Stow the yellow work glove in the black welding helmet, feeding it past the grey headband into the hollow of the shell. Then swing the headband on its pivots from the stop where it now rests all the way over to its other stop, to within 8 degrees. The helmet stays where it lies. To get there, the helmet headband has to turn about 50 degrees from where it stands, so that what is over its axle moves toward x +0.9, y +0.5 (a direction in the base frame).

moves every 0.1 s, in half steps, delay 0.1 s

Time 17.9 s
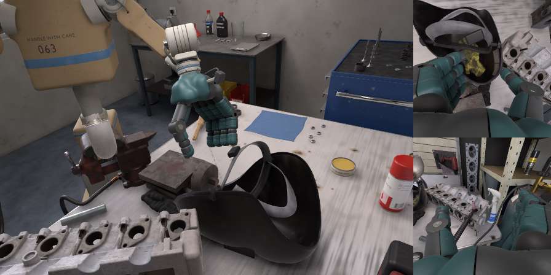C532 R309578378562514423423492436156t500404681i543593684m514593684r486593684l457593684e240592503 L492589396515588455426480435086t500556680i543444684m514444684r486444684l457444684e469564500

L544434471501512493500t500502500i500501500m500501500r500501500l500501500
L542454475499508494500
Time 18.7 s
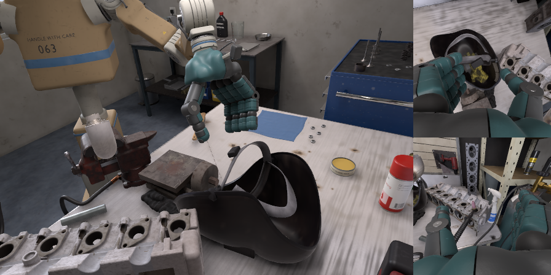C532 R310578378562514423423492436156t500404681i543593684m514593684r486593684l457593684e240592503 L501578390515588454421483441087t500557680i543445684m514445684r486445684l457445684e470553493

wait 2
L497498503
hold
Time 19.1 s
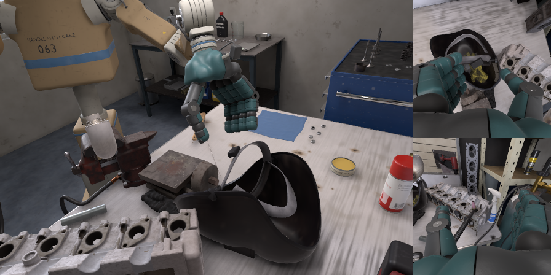C532 R310579378562514423423492436156t500404681i543593684m514593684r486593684l457593684e240592503 L501578390516588454421483441087t500557680i543445684m514445684r486445684l457445684e470553493

hold
L499496502
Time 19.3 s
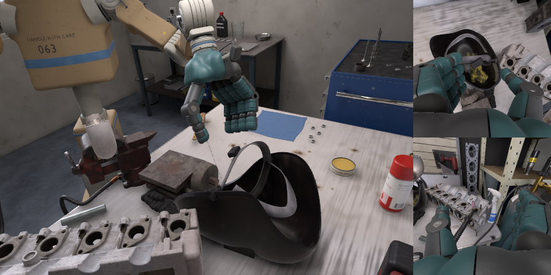C532 R310578378562514423423492436156t500404681i543593684m514593684r486593684l457593684e240592503 L501579390516588454421483441087t500557680i543445684m514445684r486445684l457445684e470554493

hold
L498500499
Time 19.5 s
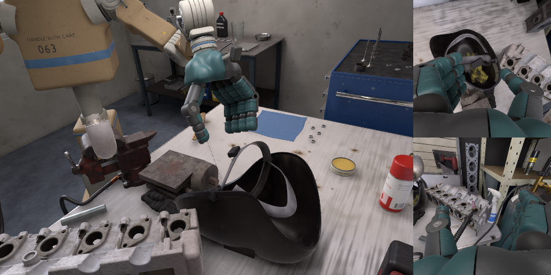C532 R310578378562514423423492436156t500404681i543593684m514593684r486593684l457593684e240592503 L501579390516588454421483441087t500557680i543445684m514445684r486445684l457445684e470554493

L498512493
L499520489
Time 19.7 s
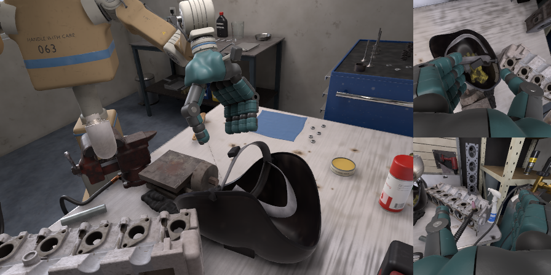C532 R310578378562514423423492436156t500404681i543593684m514593684r486593684l457593684e240592503 L501580389515588454421483441087t500557680i543445684m514445684r486445684l457445684e469554492

L500520487
L499516492
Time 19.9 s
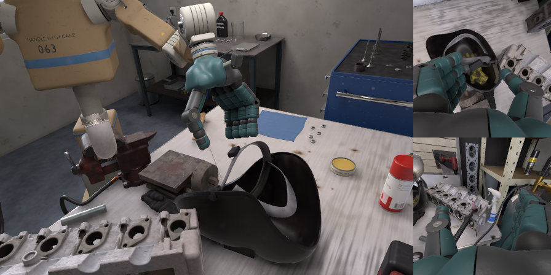C532 R310579378562514423423492436156t500404681i543593684m514593684r486593684l457593684e240592503 L502583387515588455421483441087t500558680i543445684m514445684r486445684l457445684e468554491

L497516497
L500514497
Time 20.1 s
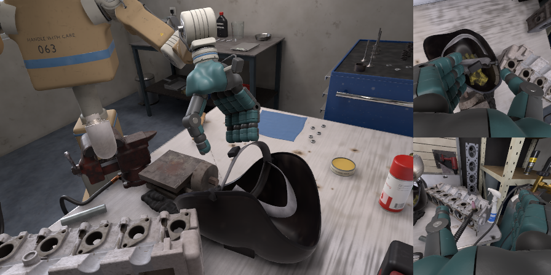C532 R310579378562514423423492436156t500404681i543593684m514593684r486593684l457593684e240592503 L502585386515588454421483441087t500558680i543445684m514445684r486445684l457445684e468555491

L504510495
L506510489
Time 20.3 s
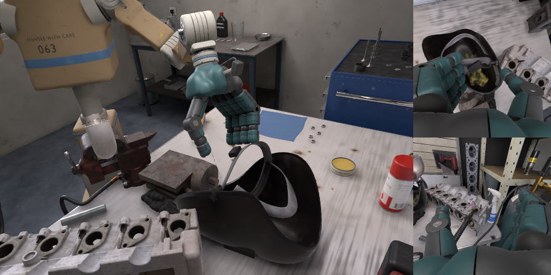C532 R309578378562514423423492436156t500404681i543593684m514593684r486593684l457593684e240592503 L502586386516587454421484441087t500558680i543445684m514445684r486445684l457445684e467555490

L510514485
L512516482
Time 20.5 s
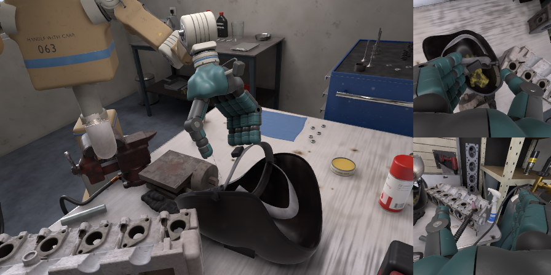C532 R309578378562514423423492436156t500404681i543593684m514593684r486593684l457593684e240592503 L503586384517587454421485441087t500558680i543445684m514445684r486445684l457445684e466554488

L516522480
L519528477
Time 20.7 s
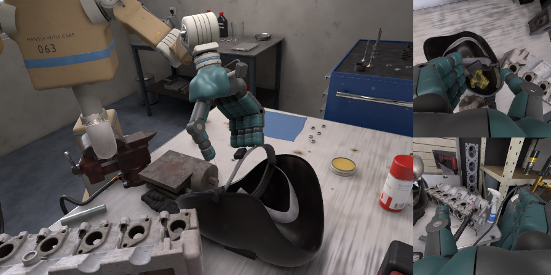C532 R309579378562514423423492436156t500404681i543593684m514593684r486593684l457593684e240592503 L505586381518587454421485441086t500558680i543445683m514445683r486445683l457445683e465551486

L519530477
L519528480
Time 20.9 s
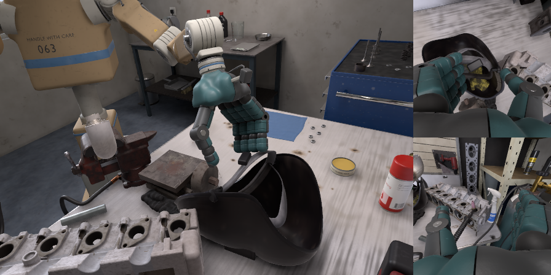C532 R309579377562514423423492437156t500404681i543593684m514593684r486593684l457593684e240592503 L507590378517588455421485441086t500558680i543445684m514445684r486445684l457445684e463548483

L517522483
L513522487
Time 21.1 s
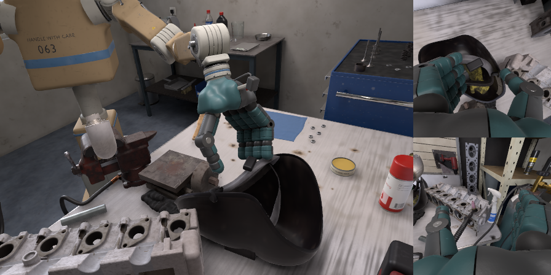C532 R310579377562514423423492436156t500404681i543593684m514593684r486593684l457593684e240592503 L509592375516588455421484441086t500558680i543446684m514446684r486446684l457446684e462545480

L509520492
L504516498
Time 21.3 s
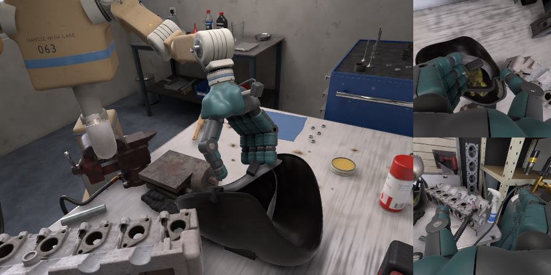C532 R309578378562514423423492436156t500404681i543593684m514593684r486593684l457593684e240592503 L511594374516588454421484441086t500558680i543446684m514446684r486446684l457446684e460542477

hold
hold
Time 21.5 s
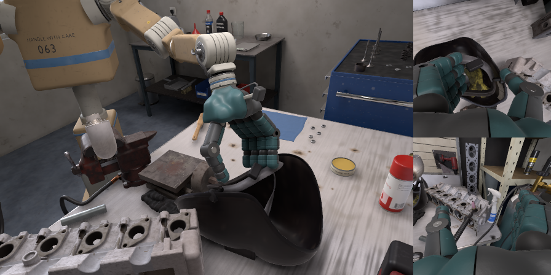C532 R309579378562514423423492436156t500404681i543593684m514593684r486593684l457593684e240592503 L511595373516587454421484441086t500558680i543446684m514446684r486446684l457446684e460541476

hold
L493484515
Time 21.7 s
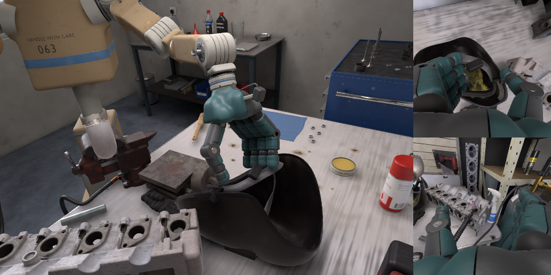C532 R309579378562514423423492436156t500404681i543593684m514593684r486593684l457593684e240592503 L511595373516587454421484441086t500558680i543446684m514446684r486446684l457446684e460541476

L488466518t500503500i500497500m500497500r500497500l500497500
L485448524t500508500i500491500m500492500r500492500l500492500
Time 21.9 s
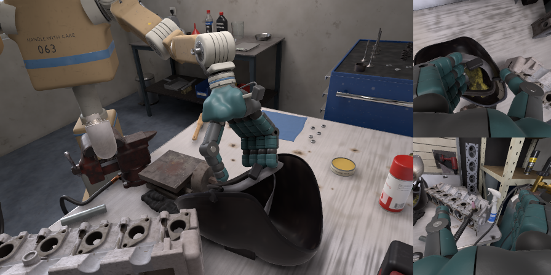C532 R310579377562514423423492436156t500404681i543593684m514593684r486593684l457593684e240592503 L510593374516588455421484441087t500558680i543445684m514445684r486445684l457445684e461543478

L479438529t500514500i500486500m500487500r500487500l500487500
L470436540t500518500i500483500m500483500r500483500l500483500
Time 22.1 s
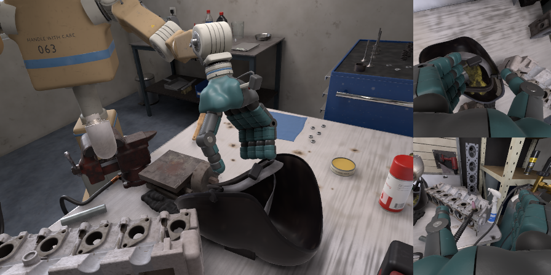C532 R310578378562514423423492436156t500404681i543593684m514593684r486593684l457593684e240592504 L508587377516587454421484441098t500563680i543439684m514439684r486439684l457439684e463546481

L462434546t500520500i500482500m500482500r500482500l500482500
L458436551t500521500i500486500m500486500r500486500l500486500
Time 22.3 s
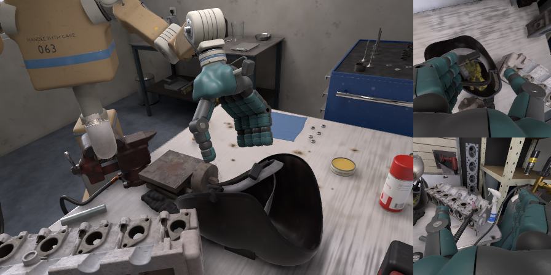C532 R309578378562514423423492436156t500404681i543593684m514593684r486593684l457593684e240592504 L504580381516587454421484441119t500573681i543428684m514428684r486428684l457428684e466549486

L459440550t500520500i500483500m500483500r500483500l500483500
L467450540t500516500i500484500m500484500r500484500l500484500
